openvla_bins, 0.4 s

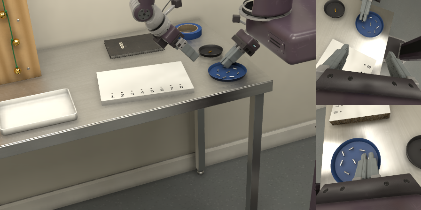R 235 -146 1799, -68 71 18, -29 -48 83, 5. L 88 -175 1649, 60 48 64, 46 44 -77, 94. Camera 855, -6 -85 -52

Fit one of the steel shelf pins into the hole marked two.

128 128 128 127 128 128 5 128 128 128 128 128 128 255
